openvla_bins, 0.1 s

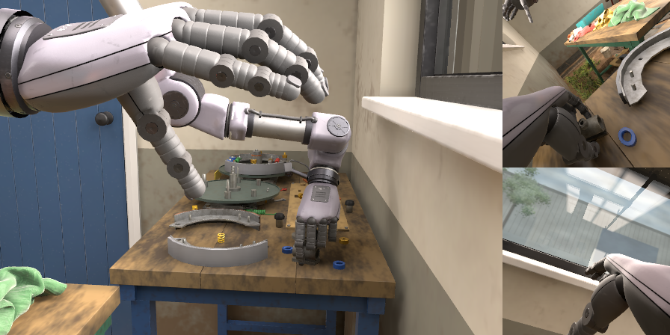R -4 -24 321, 72 62 31, 69 -62 -37, 96, tips 15 -12 123, 26 105 124, 5 106 125, -16 106 122, -40 102 103. L 112 169 904, 0 98 19, 30 -18 94, 24, tips 15 -19 124, 23 -74 126, 5 -43 75, -11 -40 66, -27 -38 60. Base. Camera 346, 0 -98 -19

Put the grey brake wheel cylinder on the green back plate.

128 128 128 128 128 128 255 128 128 128 128 128 128 128 128 128 128 128 128 128 128 128 128 128 128 128 128 128 54 128 125 128 128 130 128 128 128 128 128 128 128 128 128 128 128 128 128
